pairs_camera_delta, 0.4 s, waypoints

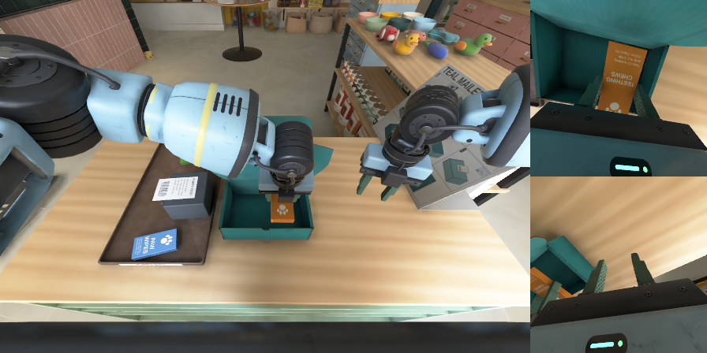R 255 37 470, 0 64 77, 94 26 -21, 44. L 43 52 507, 0 45 89, 100 2 -1, 54. Base. Head 0 50. Camera 539, 0 -64 -77

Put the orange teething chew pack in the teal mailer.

R: position x=+0 y=+1 z=+1 | L: position x=+4 y=+21 z=+41 rotation rx=+0.0 ry=-0.3 rz=-0.4 grip=-10 | base forward=+0 left=+0 turn_left=+0.0 | head pan=+0.1 tilt=-0.1
